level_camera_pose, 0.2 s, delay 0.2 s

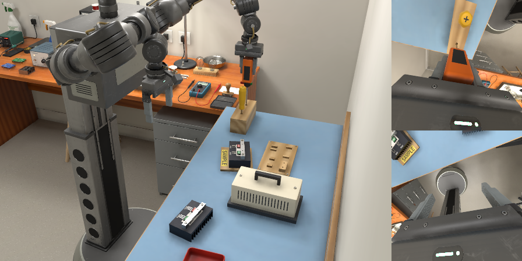R -124 633 1155, 0 100 0, -45 0 -89, 110. L 214 707 1631, 0 100 0, -94 0 34, 42. Base. Camera 941, -1 52 85, 100 1 0
R469658539500600500455500411110 L554677658500600500406500534042 B500500500

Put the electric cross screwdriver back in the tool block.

L554685658500600500406500534032
